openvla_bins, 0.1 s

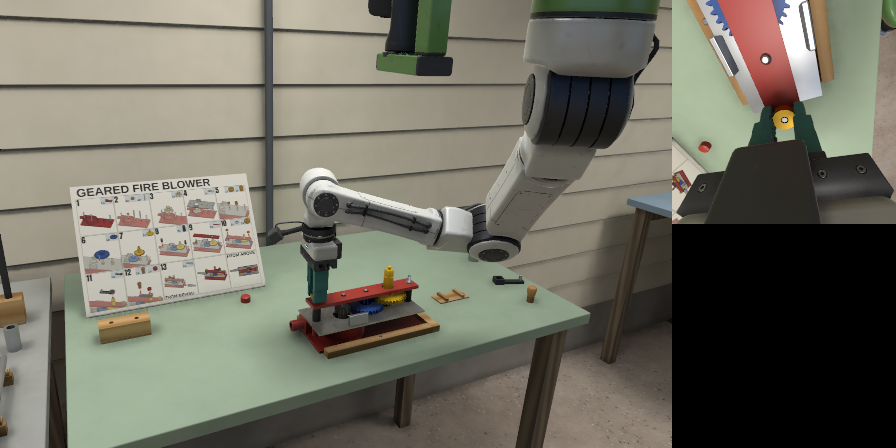R -39 144 1090, -4 94 33, 34 32 -88, 24. Base. Camera 609, 4 -94 -33

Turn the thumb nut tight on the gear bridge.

128 128 128 128 128 128 106 128 128 128
